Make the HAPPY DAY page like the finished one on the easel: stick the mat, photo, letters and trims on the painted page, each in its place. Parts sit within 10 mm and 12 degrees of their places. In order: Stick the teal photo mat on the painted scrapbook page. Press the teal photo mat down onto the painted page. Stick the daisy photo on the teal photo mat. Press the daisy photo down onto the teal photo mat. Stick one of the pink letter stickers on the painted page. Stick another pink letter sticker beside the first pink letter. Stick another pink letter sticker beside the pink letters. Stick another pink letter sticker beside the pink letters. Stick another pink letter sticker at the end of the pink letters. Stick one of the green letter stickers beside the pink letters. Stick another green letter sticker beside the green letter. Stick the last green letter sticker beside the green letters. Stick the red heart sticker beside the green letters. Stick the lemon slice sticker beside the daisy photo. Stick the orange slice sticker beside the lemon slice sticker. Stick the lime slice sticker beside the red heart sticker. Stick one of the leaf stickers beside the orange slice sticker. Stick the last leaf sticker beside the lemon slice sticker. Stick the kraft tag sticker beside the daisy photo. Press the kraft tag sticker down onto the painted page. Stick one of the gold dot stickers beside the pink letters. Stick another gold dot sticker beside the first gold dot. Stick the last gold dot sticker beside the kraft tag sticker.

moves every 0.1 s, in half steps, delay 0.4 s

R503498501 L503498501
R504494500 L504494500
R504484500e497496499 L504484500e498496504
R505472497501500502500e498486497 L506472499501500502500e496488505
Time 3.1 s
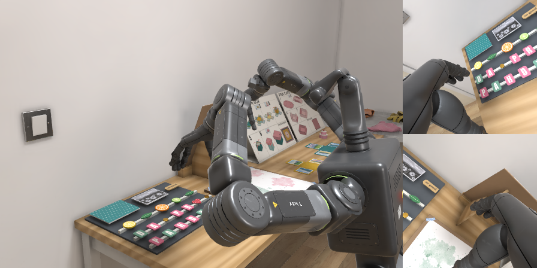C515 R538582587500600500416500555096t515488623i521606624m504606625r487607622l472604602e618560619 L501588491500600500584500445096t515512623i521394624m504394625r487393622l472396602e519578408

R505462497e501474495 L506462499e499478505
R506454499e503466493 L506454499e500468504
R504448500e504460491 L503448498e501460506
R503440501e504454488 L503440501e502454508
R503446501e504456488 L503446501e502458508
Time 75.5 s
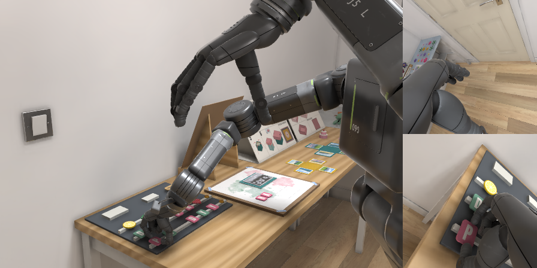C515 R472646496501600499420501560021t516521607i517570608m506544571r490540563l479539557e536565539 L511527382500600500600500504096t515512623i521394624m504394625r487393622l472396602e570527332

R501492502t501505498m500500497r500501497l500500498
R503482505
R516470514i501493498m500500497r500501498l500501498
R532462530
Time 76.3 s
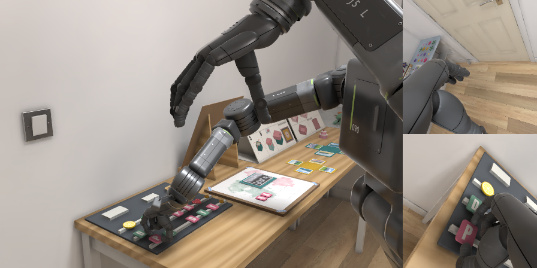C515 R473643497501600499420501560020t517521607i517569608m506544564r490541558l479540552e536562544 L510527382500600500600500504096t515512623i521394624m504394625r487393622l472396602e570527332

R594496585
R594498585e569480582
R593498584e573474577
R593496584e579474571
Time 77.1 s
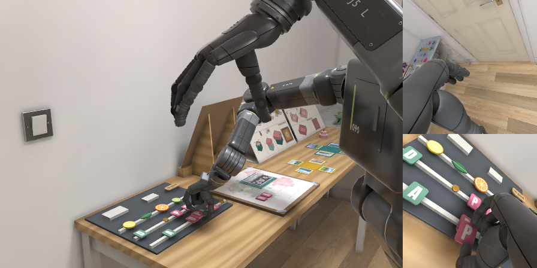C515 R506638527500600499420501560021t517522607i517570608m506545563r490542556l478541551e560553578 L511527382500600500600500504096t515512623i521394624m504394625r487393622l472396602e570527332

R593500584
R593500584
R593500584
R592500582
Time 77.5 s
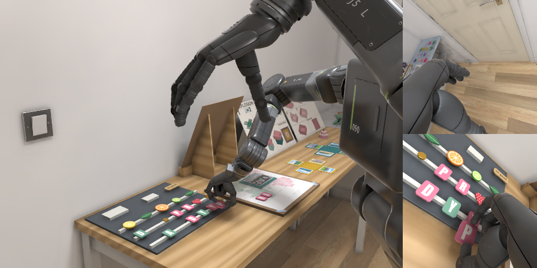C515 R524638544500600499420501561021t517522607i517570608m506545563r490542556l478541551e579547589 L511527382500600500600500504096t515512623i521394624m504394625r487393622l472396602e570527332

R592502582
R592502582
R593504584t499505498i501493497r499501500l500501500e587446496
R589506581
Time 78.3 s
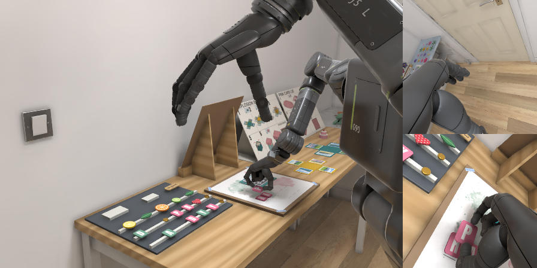C515 R561639577500600499420501560021t517522607i517570608m506545563r490543556l478541551e617527595 L511526382500600500600500504096t515512623i521394624m504394625r487393622l472396602e570527332

R501514502
hold
hold
hold
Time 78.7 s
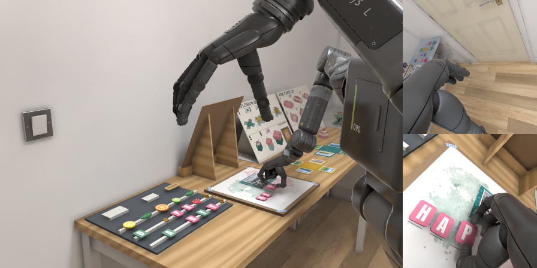C515 R571643586500600499421501561021t516522607i517570608m506545563r490543556l478542551e620526594 L511526382500600500600500504096t515512623i521394624m504394625r487393622l472396602e570527332

hold
hold
R496498498
R495500496
hold
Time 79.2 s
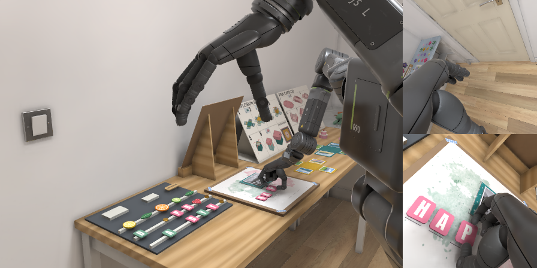C515 R571644586500600499421501561021t516522607i517570608m506545563r490543556l478542551e619527594 L511526382500600500600500504096t515512623i521394624m504394625r487393622l472396602e570527332

hold
hold
R497510499500506500500
R497522499500512500500e463522504
R497522499500512500500e458516504
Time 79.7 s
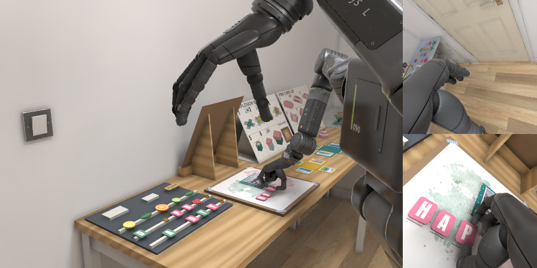C515 R571644586500600499421501561021t516522607i517570608m506545563r490543556l478542551e619527594 L511526382500600500600500504096t515512623i521394624m504394625r487393622l472396602e570527332

R497512499
R499504498
hold
hold
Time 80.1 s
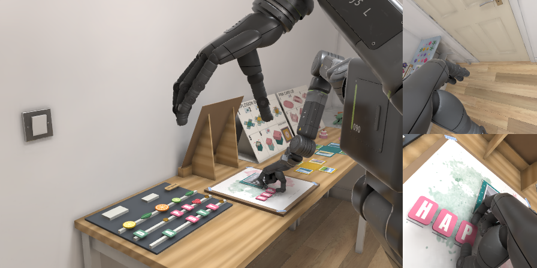C515 R571648586500600499424501565021t516522607i517570608m506545563r490543556l478542551e613529595 L511526382500600500600500504096t515512623i521394624m504394625r487393622l472396602e570527332

hold
R499502498t500503499i501494499
R499498498t500501500i500498500
R499490498t500499500i500501500
R502482496t500498500
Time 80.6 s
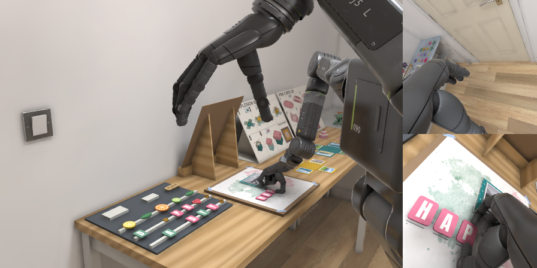C515 R571648586500600499425501566021t516522607i517570608m506545563r490543556l478542551e613530595 L511526382500600500600500504096t515512623i521394624m504394625r487393622l472396602e570527332

R519482481495500491500t500497500i500502500
R535488465489500486500t499494500i499507500m500499504r500499502l501498502
R531504467i499508500m500498507r501497504l501498503
R514516484t500497500i499506500m500498508r500498506l501498506
R501514497499500498500m500500506r500499503
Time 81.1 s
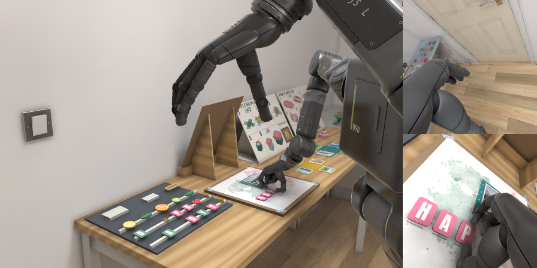C515 R572646585502600498425503566023t516520607i517571608m506545563r490543556l478542551e615527595 L511526382500600500600500504096t515512623i521394624m504394625r487393622l472396602e570527332

R498506501m500501504r500500502l500499503
Rm500501503r500500502l500500502
R499502498i499503502l500500502
R499490498r500500502
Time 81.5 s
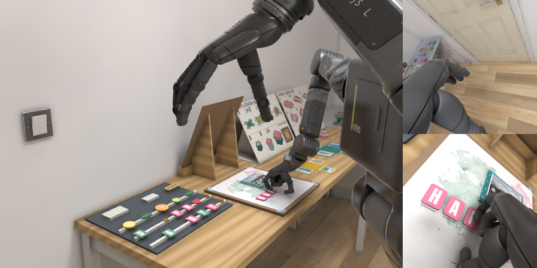C515 R576647581506600494425509566029t516515607i516577606m506543571r490540562l479539556e614528595 L511526382500600500600500504096t515512623i521394624m504394625r487393622l472396602e570527332

R493478497r500500502
R475466490500498500500i499502501r500500502
R451460478501498502500i500499500
R425466466r500500501
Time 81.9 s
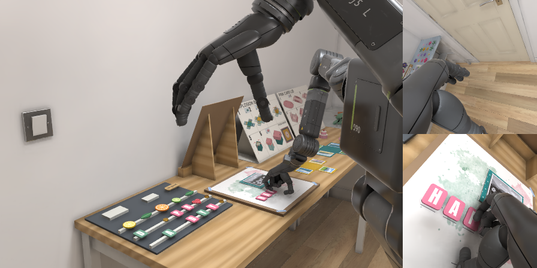C515 R576646580507600494425509566031t516515607i516578607m506544574r490540564l478539559e615527595 L511527382500600500600500504096t515512623i521394624m504394625r487393622l472396602e570527332

R407480456501498502500
R395490451501498502500
R393494451502498503500
R393496451502498503500
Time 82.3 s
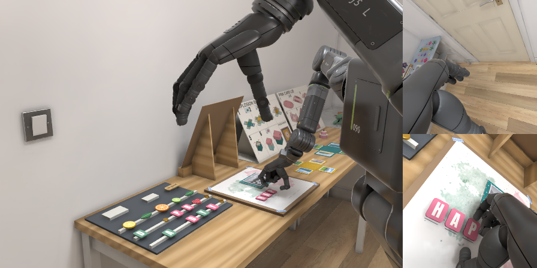C515 R568640577506600494425508565031t516515607i516579608m506544574r490540566l478539559e616525595 L511526382500600500600500504096t515512623i521394624m504394625r487393622l472396602e570527332

R395496451
R397498450503498501500
R394498450502498503500
R394500450502498503500e415542479
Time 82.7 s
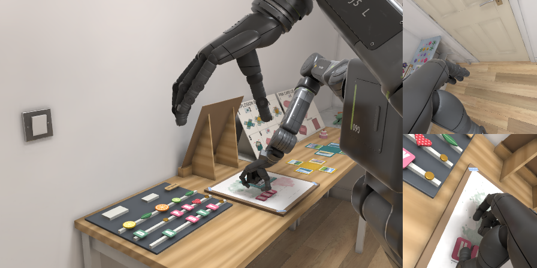C515 R547639568505600495424507564031t516515607i516578608m506544574r490540566l478539559e604535595 L511527382500600500600500504096t515512623i521394624m504394625r487393622l472396602e570527332

R396498453502498503500
R398498452
R398500452501498502500
R398502452502498503500
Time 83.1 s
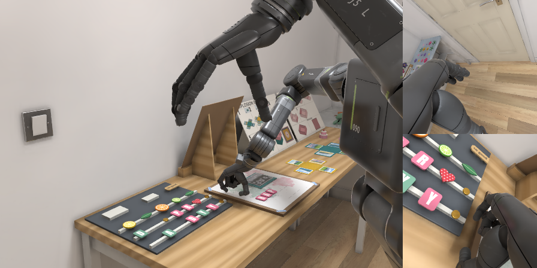C515 R527639558504600497423505563031t516515607i516578608m506544574r490540566l478539559e588545593 L511527382500600500600500504096t515512623i521394624m504394625r487393622l472396602e570527332

R397500450502498503500e416526451
R400502451502498503500
R405506455
R422514464502498503500
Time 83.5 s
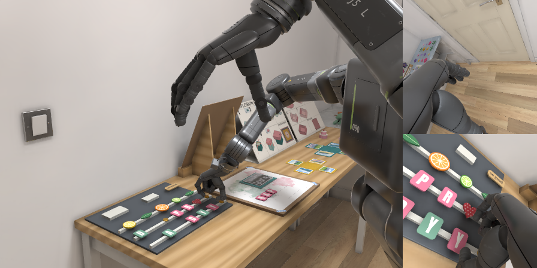C515 R506639549502600498422503562031t516515607i516578608m506544574r490540566l478539559e572552585 L511527382500600500600500504096t515512623i521394624m504394625r487393622l472396602e570527332

R444520473
R473522486
R491516496
R500508500
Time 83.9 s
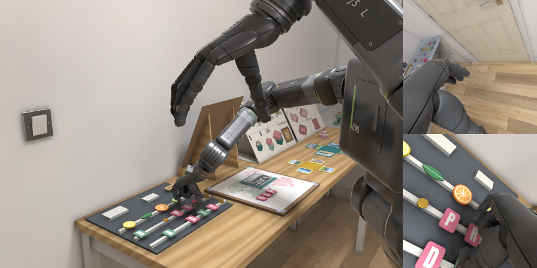C515 R487641540501600499421502561031t516515607i516578608m506544574r490540566l478539559e558557575 L510527382500600500600500504096t515512623i521394624m504394625r487393622l472396602e570527332

hold
hold
hold
R503498501
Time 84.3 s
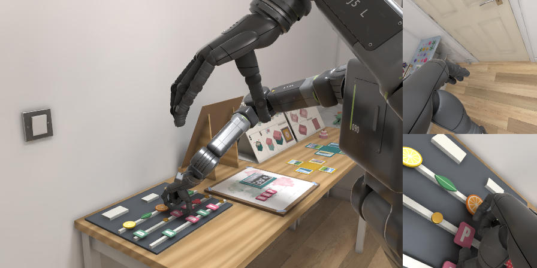C515 R483644538500600499421501561031t516515607i516578608m506544574r490540566l478539559e555559571 L511527382500600500600500504096t515512623i521394624m504394625r487393622l472396602e570527332

hold
R507498503
hold
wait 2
R500504500t500502499i500498499
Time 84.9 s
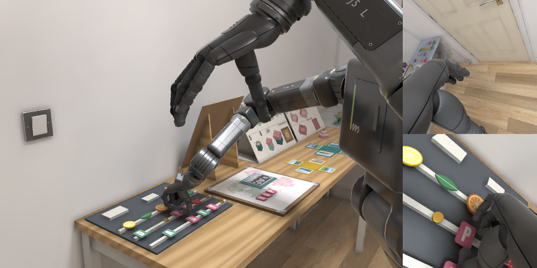C515 R484645538500600499421501561031t516515607i516578608m506544574r490540566l478539559e555559572 L511527382500600500600500504096t515512623i521394624m504394625r487393622l472396602e570527332

R500510500t501505499i501496499
Ri501496500
Rt501505500i501495500
Ri500495500
Ri500495500
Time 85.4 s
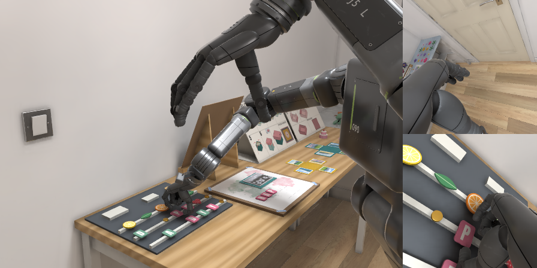C515 R484645539500600499421501561029t516516607i516577608m506544574r490540566l478539559e555560571 L511527382500600500600500504096t515512623i521394624m504394625r487393622l472396602e570527332

Rt499497500i500495500
Ri500495501
Rt499499499i500499499
Rt500504499i500497498m500500498r500500498l501500499
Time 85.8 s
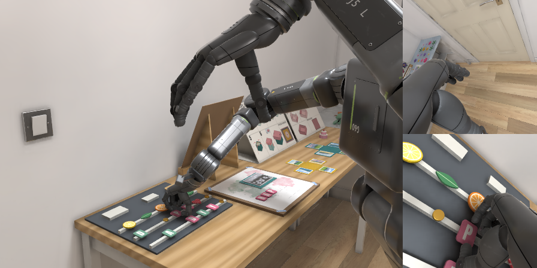C515 R484646539500600499421501561021t517521607i517571607m506544574r490540566l478539559e555560571 L511527382500600500600500504096t515512623i521394624m504394625r487393622l472396602e570527332

Rm500500497r500500497l501500497
Rt501504500i501496499m500500497
Rt501504499i501494498m500500497r500500497
Rt500505498i501493498m500500497r500500497l500500498
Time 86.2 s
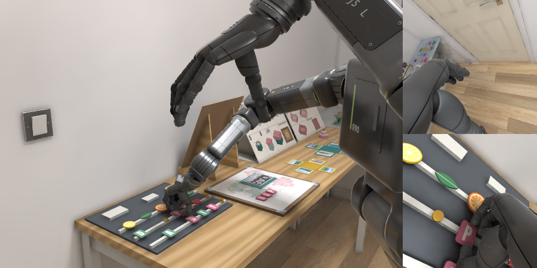C515 R484646539500600499421501561022t516519606i517569608m506544574r490540566l478539559e555560571 L510527382500600500600500504096t515512623i521394624m504394625r487393622l472396602e570527332

Rt500505498m500500497l501501498
Rm500500497r500500497l501501498
R500492500m500500497l500501498
R504482502m500500497r500501497l500500498
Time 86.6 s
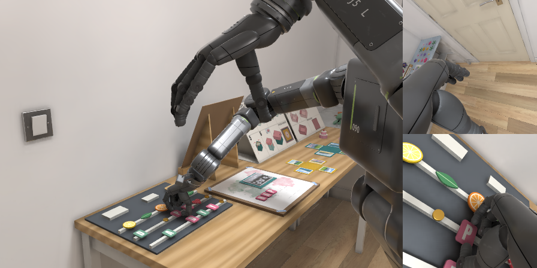C515 R484646539500600499421501561020t517521607i517570608m506544570r490540562l479539556e555560571 L511527382500600500600500504096t515512623i521394624m504394625r487393622l472396602e570527332

R515468509e509476518
R536460520m500500497l500501498
R565466538
R591476553m500501498r499501499
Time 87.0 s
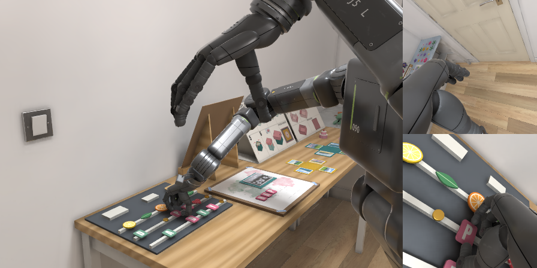C515 R484645539500600499421501561020t517522607i517570608m506544566r490540559l479540553e556560572 L511527382500600500600500504096t515512623i521394624m504394625r487393622l472396602e570527332

R603488561
R607492564
R608496563r500501499
R606496562
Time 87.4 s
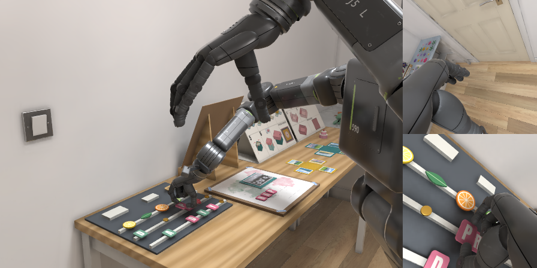C515 R492639544500600499421500561020t517522607i517570608m506544563r490541557l478541551e564554580 L510527382500600500600500504096t515512623i521394624m504394625r487393622l472396602e570527332

R608498563
R606498562
R607498561
R607498564
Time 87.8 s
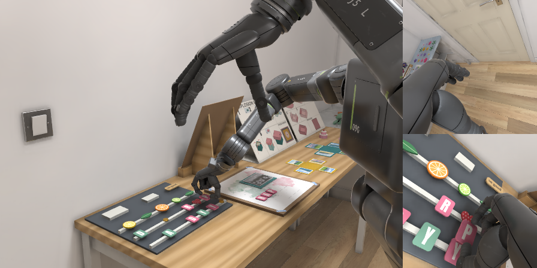C515 R513638556500600499421500561021t517522607i517570608m506545563r490542556l478541551e583547591 L511527382500600500600500504096t515512623i521394624m504394625r487393622l472396602e570527332

R607500564
R606500562e577446503
R606500559e578448497
R605502560e569448493
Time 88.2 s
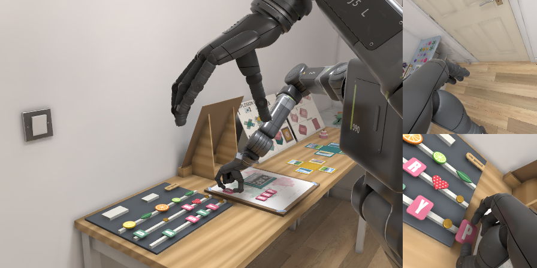C515 R534638568500600499421500561021t517522607i517570608m506545563r490542556l478541551e600537595 L511527382500600500600500504096t515512623i521394624m504394625r487393622l472396602e570527332

R606504562e564454489
R603508561
R585514551
R566520539
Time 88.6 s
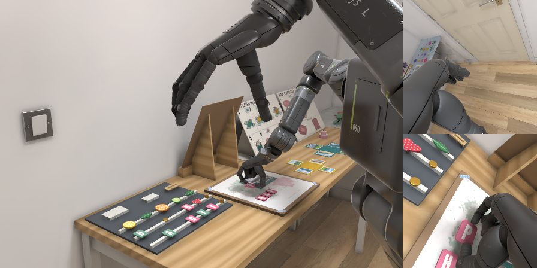C515 R555638580500600499421500561021t517522607i517570608m506545563r490542556l478541551e615527595 L511527382500600500600500504096t515512623i521394624m504394625r487393622l472396602e570527332

R537524522
R515522509
R500514500
R497504499502500499500
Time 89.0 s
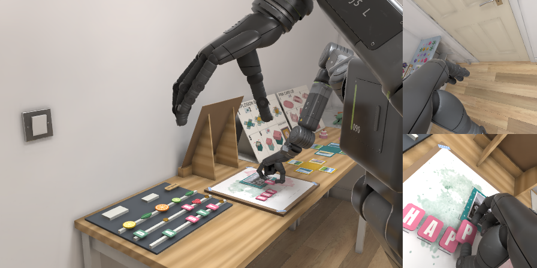C515 R574640592500600499421501561021t517522607i517570608m506545563r490542556l478541551e624522593 L511526382500600500600500504096t515512623i521394624m504394625r487393622l472396602e570527332

hold
R499498498
Rt498505498
R498506497500498500500
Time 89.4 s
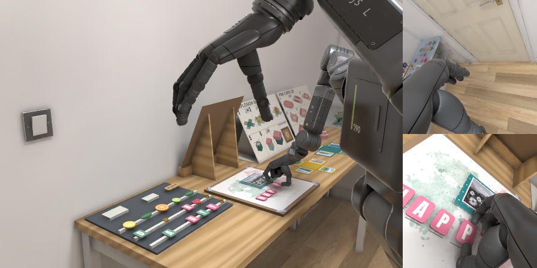C515 R577644594500600499421501561021t517522607i517570608m506545563r490542556l478541551e623524593 L511526382500600500600500504096t515512623i521394624m504394625r487393622l472396602e570527332

R495520496500496500500
R495526496500496500500
R496518498
hold
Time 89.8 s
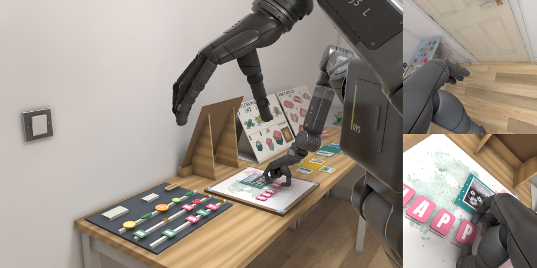C515 R577645594500600500421500561021t516522607i517570608m506545563r490542556l478541551e622524594 L511526382500600500600500504096t515512623i521394624m504394625r487393622l472396602e570527332

hold
hold
hold
Rt500502499i500496499
